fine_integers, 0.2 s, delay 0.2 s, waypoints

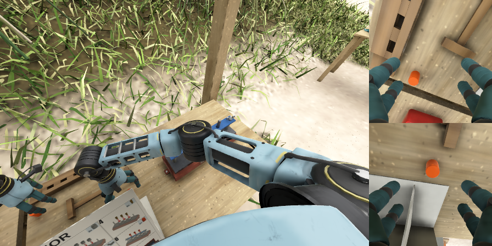R 333 145 93, -17 -8 -98, 40 -92 1, 81, tips 19 -48 131, 19 49 131, -19 48 131, -19 -48 131. L 418 438 110, 0 -1 -100, -78 -63 0, 80, tips 18 48 132, 19 -48 131, -19 -48 131, -19 49 131. Base. Camera 125 -25 676, 59 -24 -77, -36 -93 0
33328,14481,9330,30189,6320,-2847,8050,1861,-4812,13133,1857,4858,13138,-1857,4809,13129,-1857,-4838,13139,41826,43787,10996,28331,-13470,32,8013,1833,4836,13150,1857,-4797,13123,-1857,-4814,13081,-1857,4863,13123,0,0,0

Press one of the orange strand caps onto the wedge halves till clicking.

32850,15112,7979,31256,-2994,-4267,8077,1861,-4831,13131,1857,4893,13135,-1857,4844,13125,-1857,-4819,13106,39309,53672,7195,26927,-16221,15,8008,1836,4791,13127,1857,-4835,13119,-1857,-4848,13078,-1857,4829,13095,-9,20,5
